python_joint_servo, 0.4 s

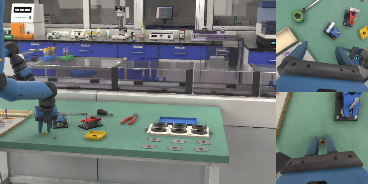R joints -20 -11 90 23 -65 125, 365 -29 24, 13 42 -90, 93 -36 -4, 28. L joints -15 -16 121 2 -82 -171, 404 121 169, 37 -14 -92, -12 -99 10, 94. Torso joints 761. Camera -504 -1473 572, 70 68 -22, 70 -71 1
right.servo_j([-0.347, -0.187, 1.567, 0.400, -1.129, 2.174])
right.gripper.move(0.028)
left.servo_j([-0.258, -0.281, 2.120, 0.039, -1.439, -2.986])
left.gripper.move(0.094)
torso.move(0.761)

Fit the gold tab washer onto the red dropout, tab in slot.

right.servo_j([-0.347, -0.178, 1.533, 0.408, -1.112, 2.153])
